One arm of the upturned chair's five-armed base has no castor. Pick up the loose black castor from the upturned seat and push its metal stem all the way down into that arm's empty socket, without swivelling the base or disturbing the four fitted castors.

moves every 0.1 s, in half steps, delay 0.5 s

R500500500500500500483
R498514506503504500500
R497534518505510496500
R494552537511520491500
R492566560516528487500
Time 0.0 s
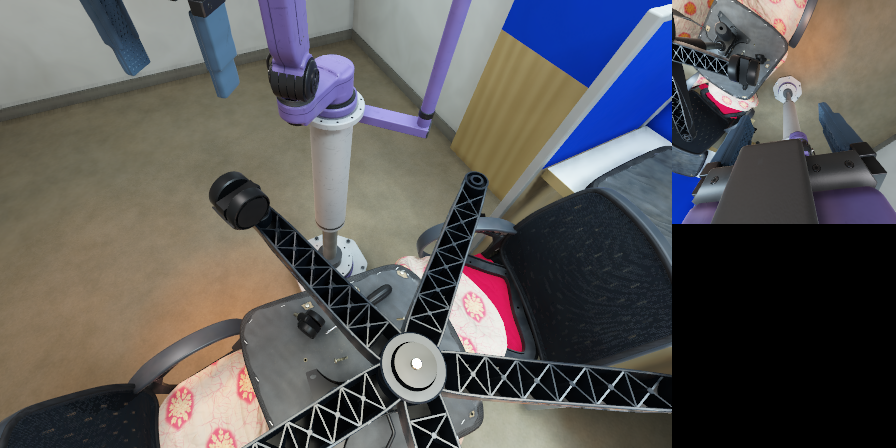C557 R464548322500600500405500533094e481517381

R491574572519534484500
R491576572519536479500
R493582561521536478500
R497590547519536477500
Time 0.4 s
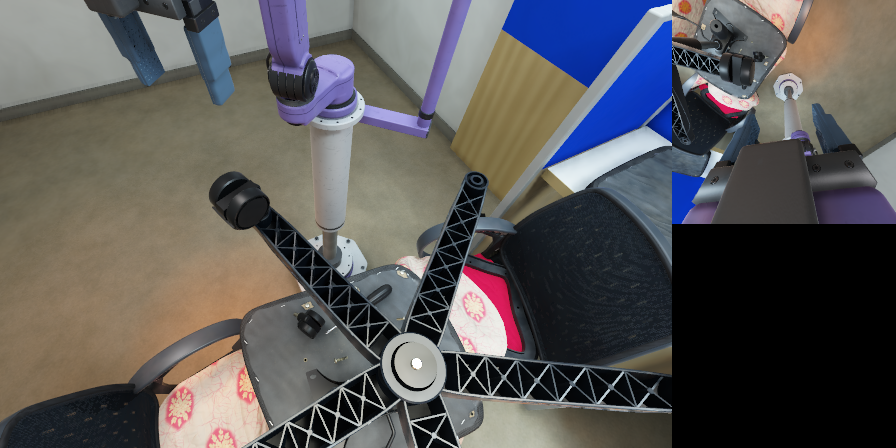C557 R463553325502600503407501538077e481517383

R498598528519534477500
R500600510515532479500
R502600497514530480500
R503600485513530482500
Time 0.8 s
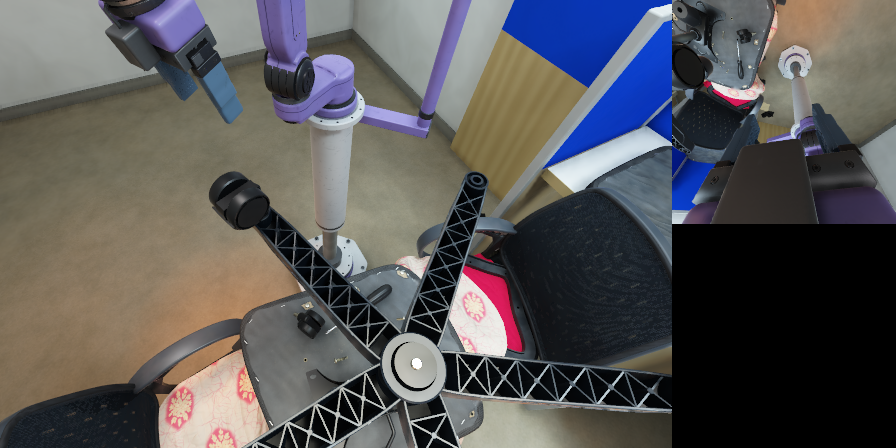C557 R461570340518597515421506561077e481517391

R506600477511528481500
R507600473510528482500
R509598470510530482500
R513596468508532481500
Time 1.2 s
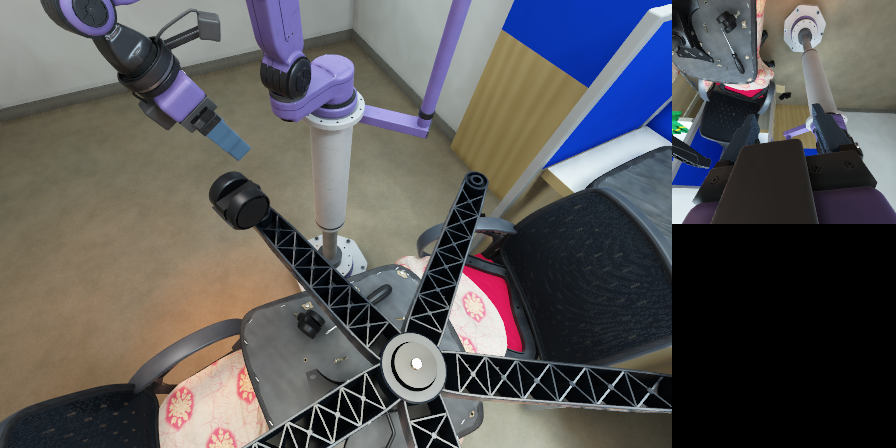C557 R461591344539590519440509580077e476517387

R515596469507534480500
R515596469508536479500
R516594467508540479500
R516594467505542479500
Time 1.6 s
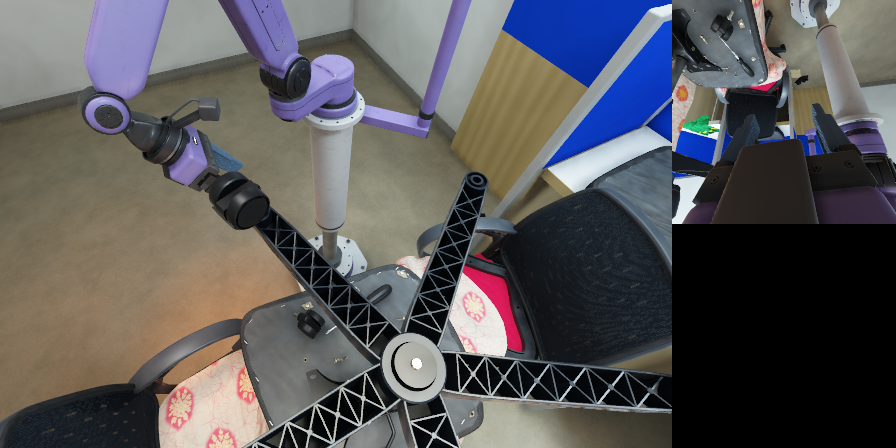C557 R462614339556581517461508592077e463522372

R513596468504542481500
R510598465503542482500
R508598464500542483500
R506598463499542484500
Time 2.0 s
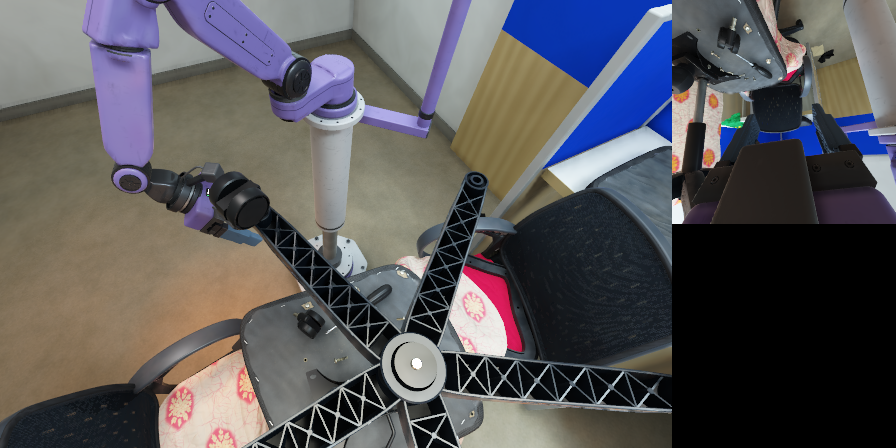C557 R466635332572569505488506599077e448535356

R510596461498540486500
R514596459496538488500
R520584458496532492500
R526566460496524495500
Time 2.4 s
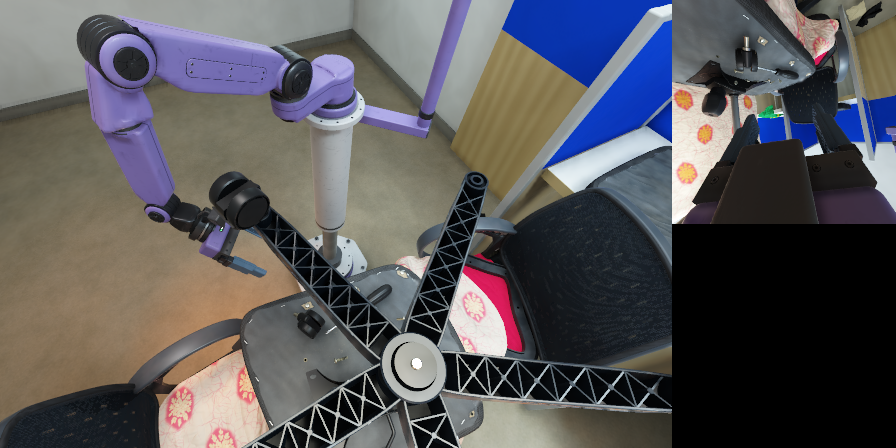C557 R469657325580558482521502598077e435555346

R527546468498516496500
R524528476498510499500
R516516484500506500500
R506506495500502500500
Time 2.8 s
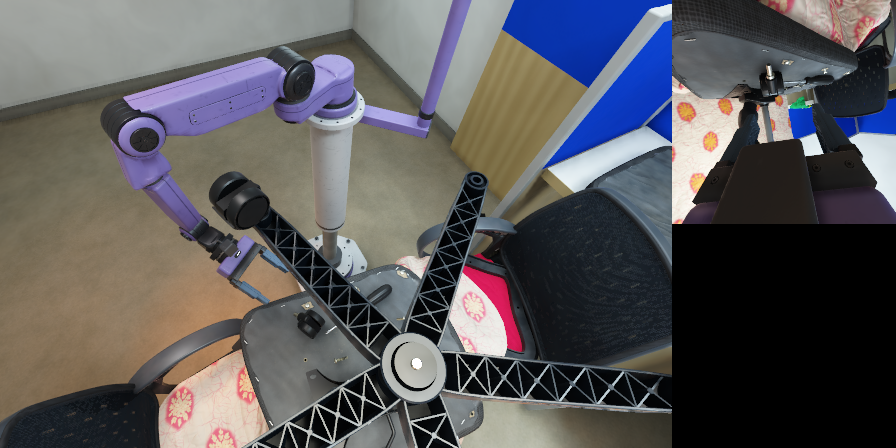C557 R472678316577548458548500587077e428581341

hold
hold
R528512481500502500500
R555524463
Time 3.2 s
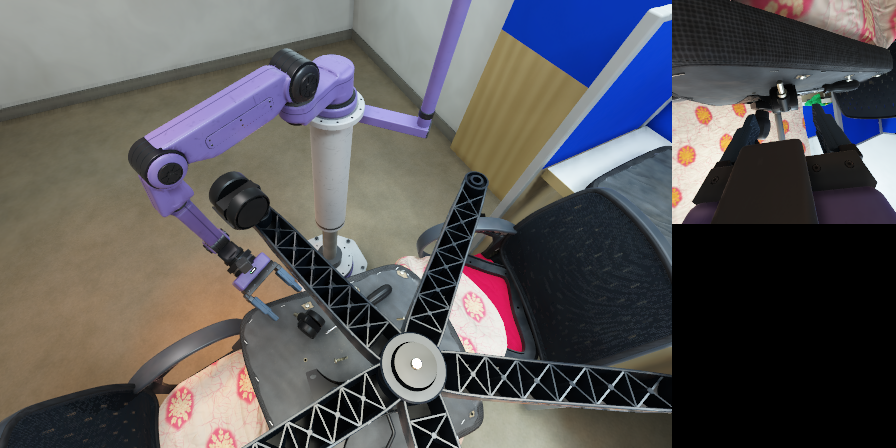C557 R477688309573545449558500582077e433594337

R560526459
R550526464500502500500
R541524470
R529518479
R515508489
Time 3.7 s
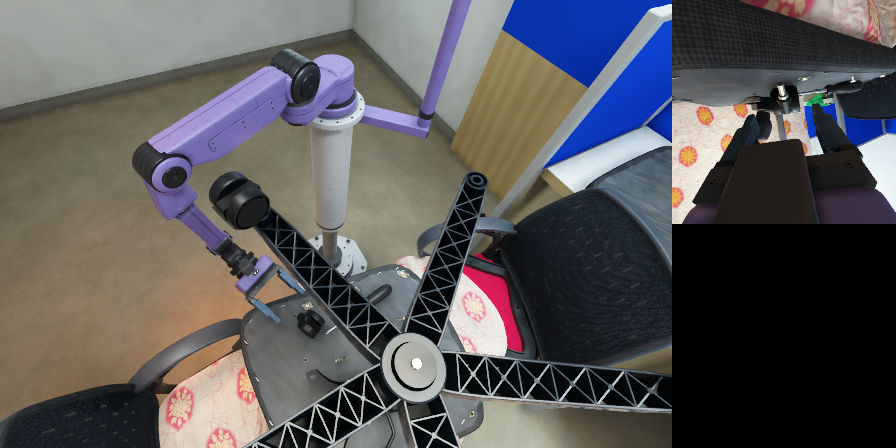C557 R480689307572545448559500581077e436596334

R505502496
hold
hold
R500500500500500500460
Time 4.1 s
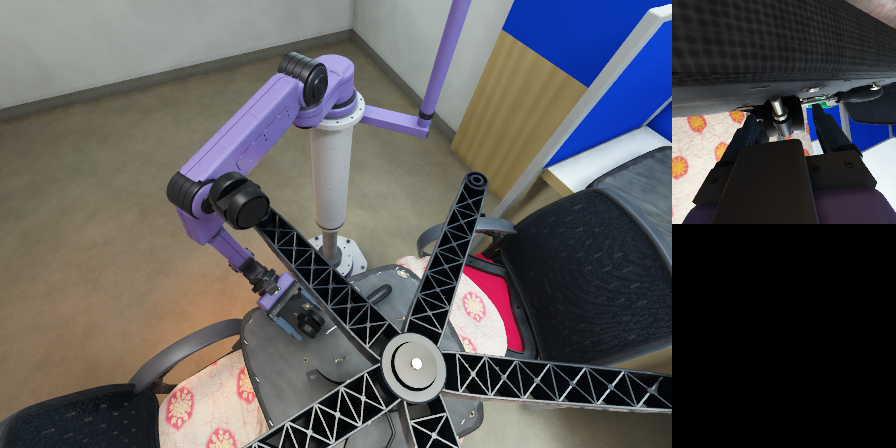C557 R491695300572545447559500581077e448602326

R500500500500500500460
R500500500500500500460
hold
R499500502500500500460
R500500500500500500490
R500498500500500500490
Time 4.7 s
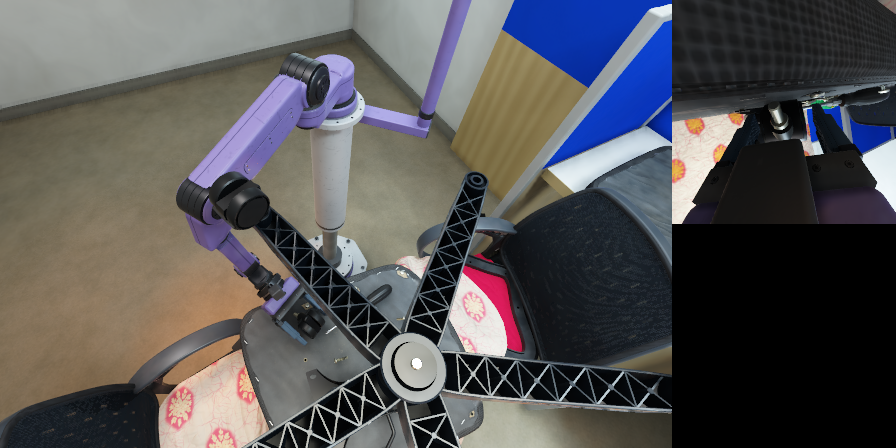C557 R493696298572545447559500580077e451603325

R499484504502498501490
R499468509502494504500
R497448515502492504500
R494432523502490504500
R491418533501488506500
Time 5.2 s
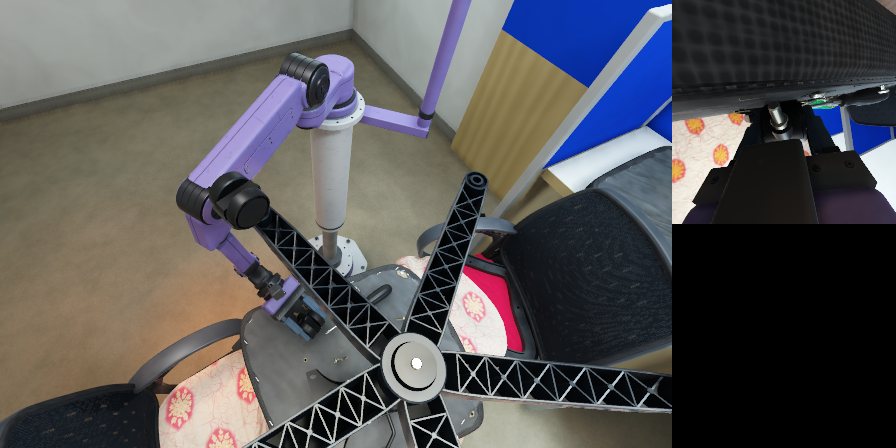C557 R493696298572545447559500580053e451603325

R490408542501486506500
R489404546499484504500
R490404549498484506500
R492406550500484507500
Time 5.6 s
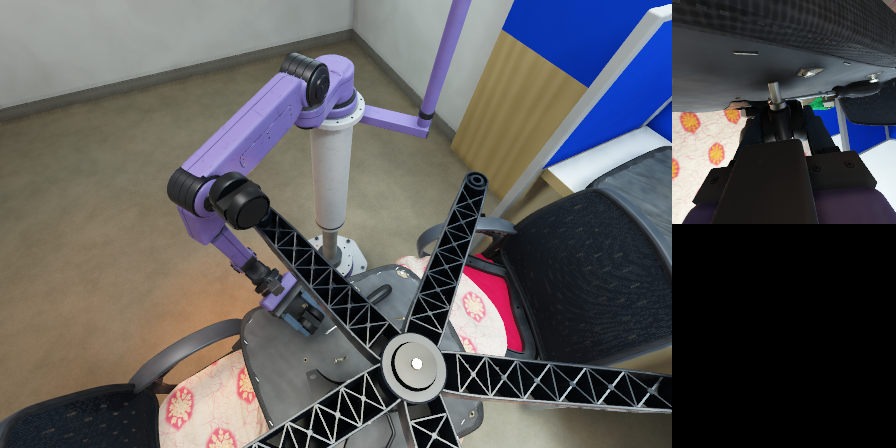C557 R493691299572547450557500582053e450594325

R492408550500484507500
R490408552500484507500
R492406553498482506500
R492406553498482506500
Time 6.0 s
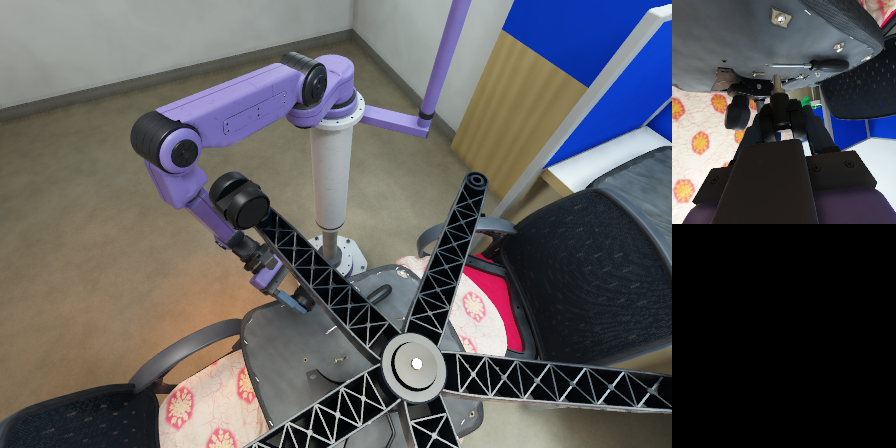C557 R491669309575552458548502588053e446573329

R493408551499484509500
R495408553498482510500
R498408552498480510500
R500408552498478513500e574436613
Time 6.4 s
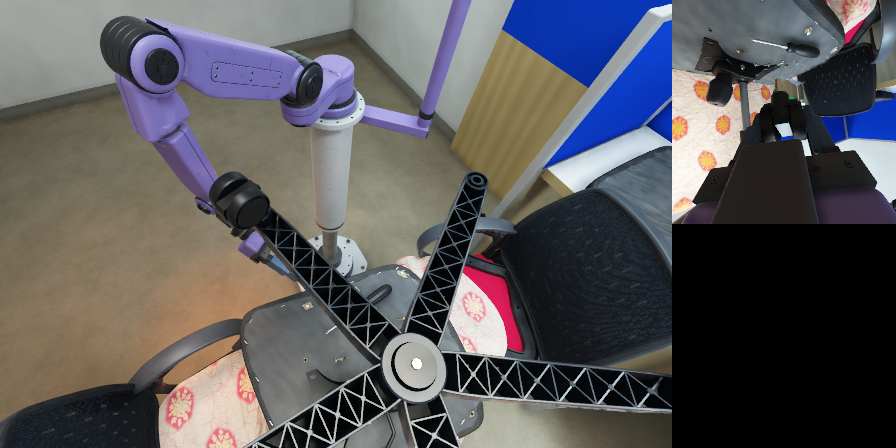C557 R488649320575557466537505593053e447549341

R503408551498476516500
R510408549496476519500
R518412544496474524500
R527416534495470528500
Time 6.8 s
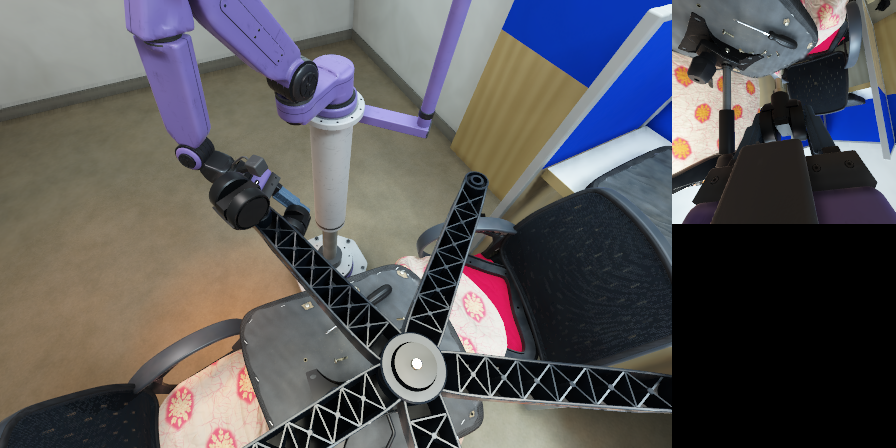C557 R487628332575562475524509597053e457528360

R535422523495468531500
R544426507493466534500
R547430492490468535500
R551432480489470534500
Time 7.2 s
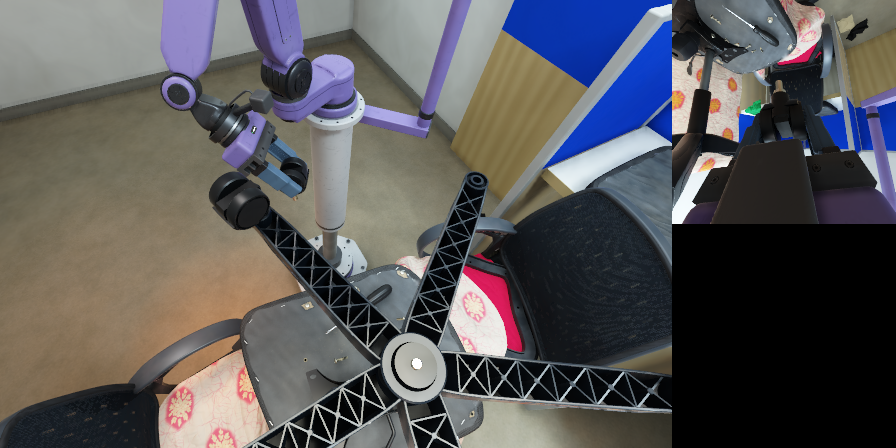C557 R488608343569571486506513599053e476517387

R552432471489470534500
R556434461486470534500
R561436455486470534500
R568440452484470533500
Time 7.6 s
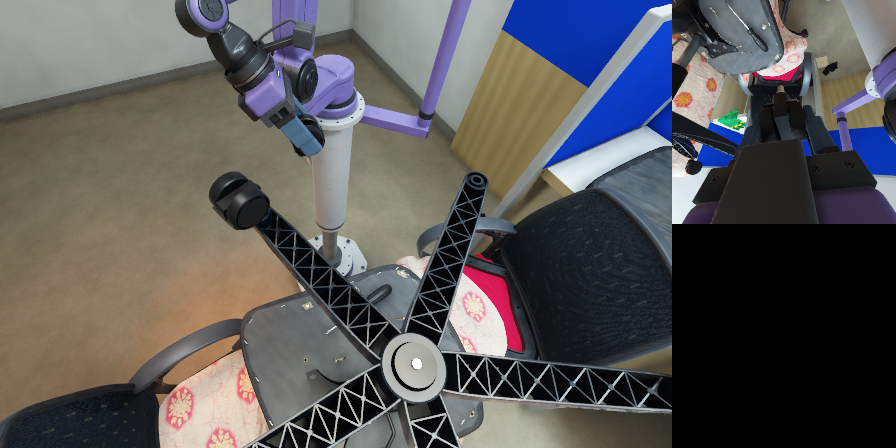C557 R495591349551586497479515597053e492520408

R572448450481470533500
R576458448481470533500
R582466450481470531500
R585476452479470529500
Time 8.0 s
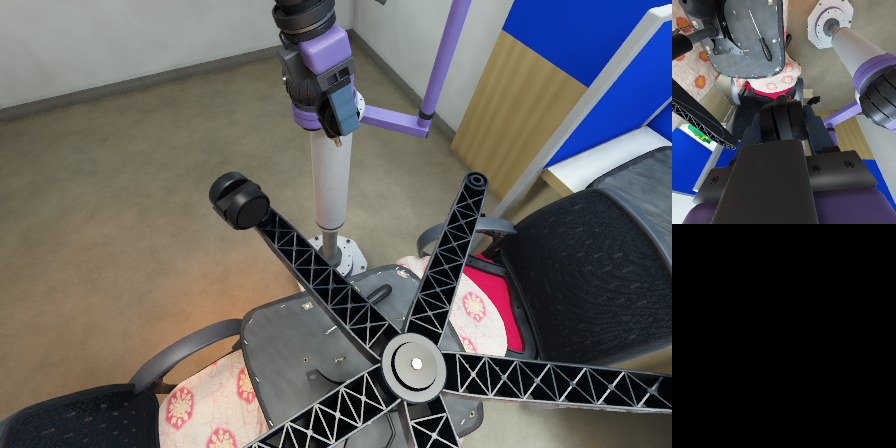C557 R506576343526596498453515587053e494522411

R589486453478470528500
R583500458481472523500
R570512466483474517500
R549522476486480512500
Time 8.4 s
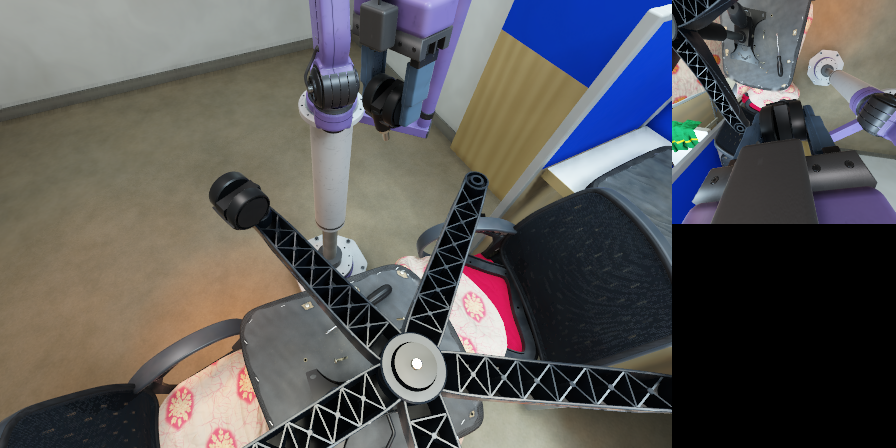C557 R522564332501599489431509572053e497519400

R530528485490486508500
R515528493494492505500
R507522497496496502500
R501512498
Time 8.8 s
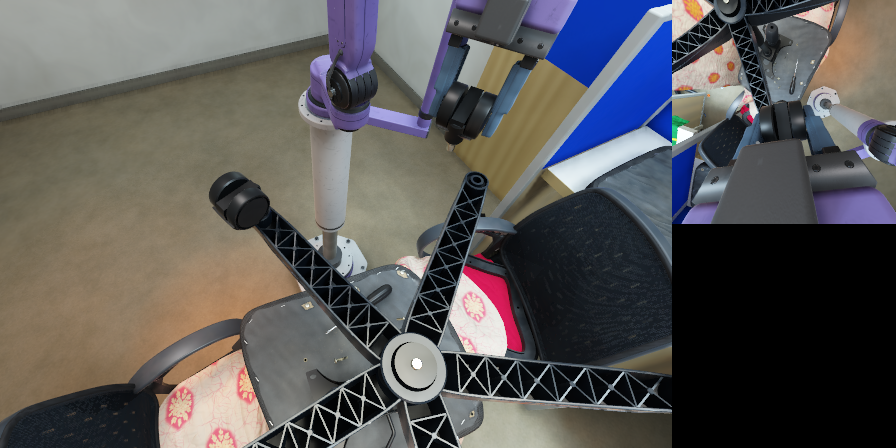C557 R541561322485595472416502554053e508517390

hold
hold
hold
R506502502
